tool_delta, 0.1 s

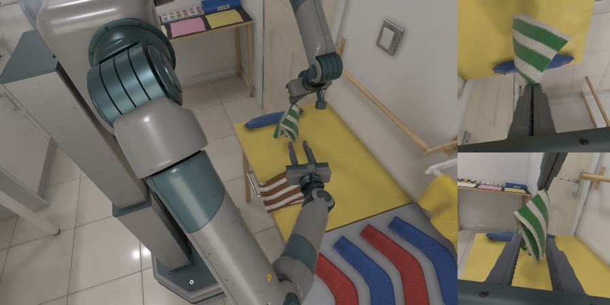R 180 702 589, -3 17 99, 100 -1 3, 40. L 184 625 748, -16 83 53, -96 0 -29, 2. Base. Camera 1641, -7 77 63, 100 9 0

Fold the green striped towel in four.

R500500500 L498500500500511500502 B500500500
